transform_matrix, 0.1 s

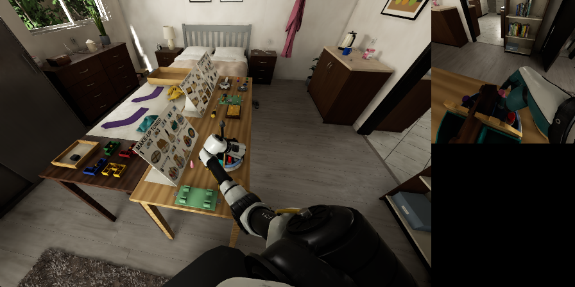R 502 -515 117, 41 -40 -82, -70 -71 0, 6, tips 15 31 124, 16 58 126, 6 45 63, -10 43 56, -22 42 51. Base. Head -34 43. Camera 84 -91 745, 59 -39 -70, -56 -83 -1
matrix: 0.585 -0.701 0.408 0.502 -0.574 -0.713 -0.402 -0.515 0.573 0.001 -0.820 0.117; gripper: 0.006; thumb: 0.015 0.031 0.124; index: 0.016 0.058 0.126; middle: 0.006 0.045 0.063; ring: -0.010 0.043 0.056; little: -0.022 0.042 0.051
base: 0.000 0.000 0.000
head: -0.600 0.749

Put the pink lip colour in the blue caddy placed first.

matrix: 0.584 -0.701 0.409 0.501 -0.574 -0.713 -0.403 -0.516 0.574 0.000 -0.819 0.118; gripper: 0.000; thumb: 0.019 0.065 0.109; index: 0.024 0.022 0.105; ring: -0.010 0.044 0.056
